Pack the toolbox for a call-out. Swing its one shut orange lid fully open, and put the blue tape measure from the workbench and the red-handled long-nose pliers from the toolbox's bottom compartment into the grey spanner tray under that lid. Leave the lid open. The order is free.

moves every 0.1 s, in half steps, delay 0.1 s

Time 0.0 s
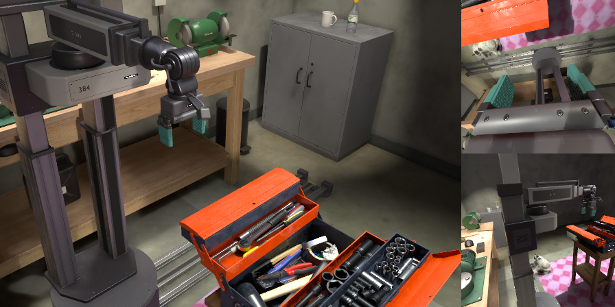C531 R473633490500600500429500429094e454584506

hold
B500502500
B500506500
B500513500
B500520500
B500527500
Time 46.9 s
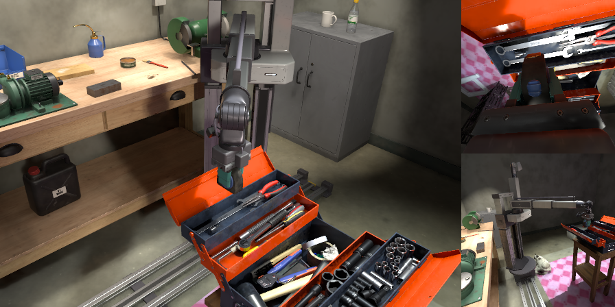C531 R504666491499600500571500571032e506617516

R500530500e500530500
R500544500e498540499
R500556500e500546500
R500558500e500546500
R500558500e500546500
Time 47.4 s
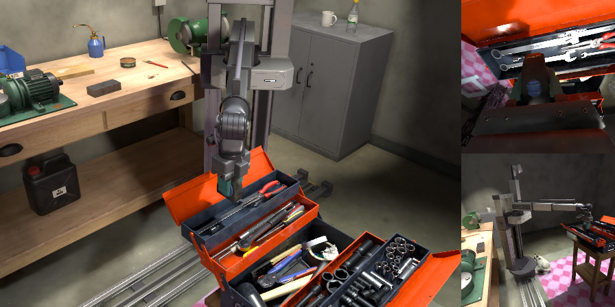C531 R504674491499600500571500571032e506625516

R500556500e500546500
R500556500e500546500
R500556500e500546500
R500558500e499546502
R500552500e499546502
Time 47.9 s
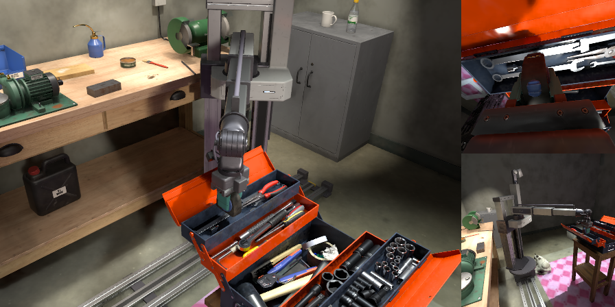C531 R504687491499600500571500571032e506638515

R500542500e499544502
R500524500e499526502
hold
hold
hold
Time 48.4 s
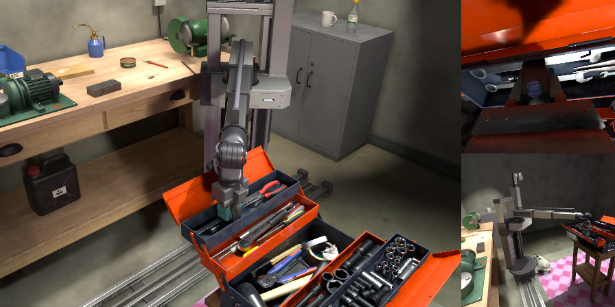C531 R504694491499600500571501571032e506646515

hold
R500502500501500498516
hold
hold
hold
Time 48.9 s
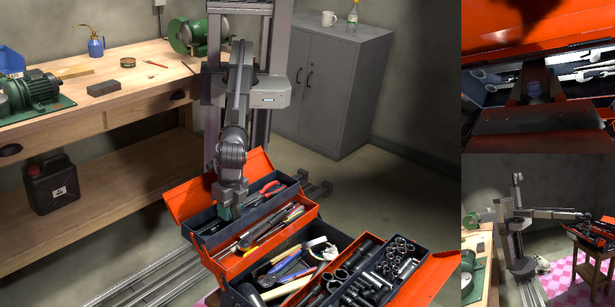C531 R504694491499600500571501571033e506646515

hold
hold
hold
hold
hold
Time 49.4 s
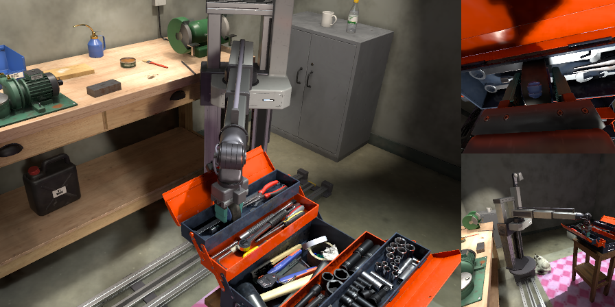C531 R504695491500600500571500571048e506646515

R500496500
R500488500e499488502
R500474500e499474502
R500460500e499462502
R500448500e499454502
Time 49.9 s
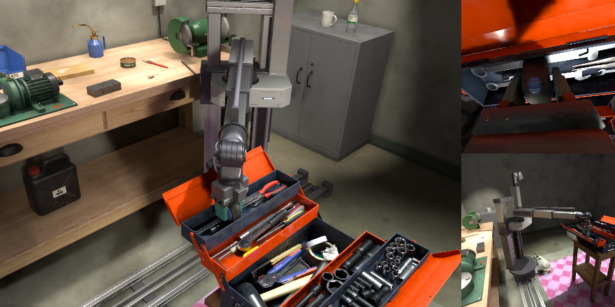C531 R504691491500600500571500571048e506641515

R500440500e499452502
R500442500e499454502
R500440500e499454502
R500442500e500454503
R500440500e499454502
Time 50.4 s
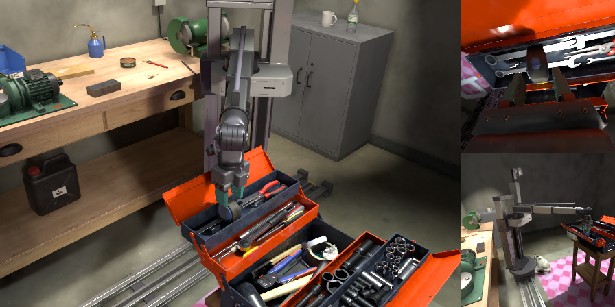C531 R504680491500600500571500571048e506631515

R500442500e499454502
R500442500e499454502
R500442500e499454502
R500440500e500454503
R500442500e500454503
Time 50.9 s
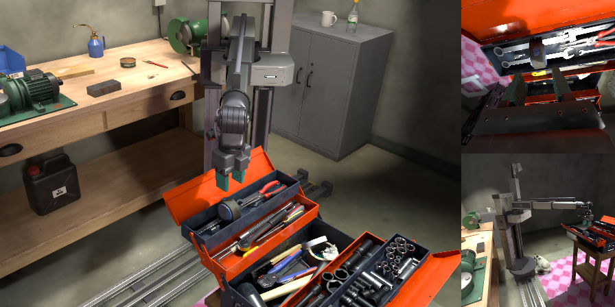C531 R504667491500600500571500571048e506618515

R500442500e499454502
R500448500e499454502
R500458500e499458502
R500474500e499474502
hold
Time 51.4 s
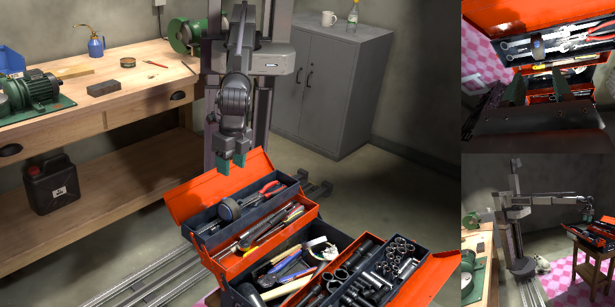C531 R504655491500600500571500571048e506606515

hold
hold
hold
hold
hold
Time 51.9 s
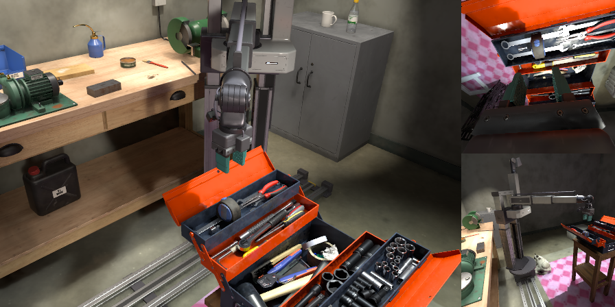C531 R504654491500600500571500571048e506605515

hold
hold
hold
hold
hold
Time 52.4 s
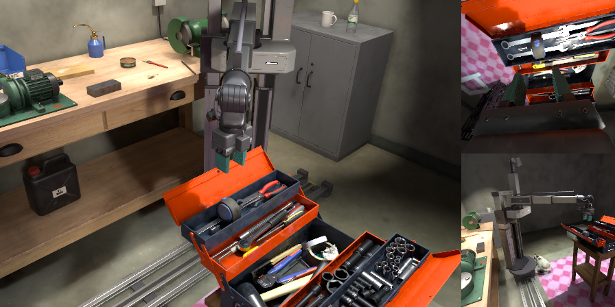C531 R504654491500600500571500571048e506605515

done
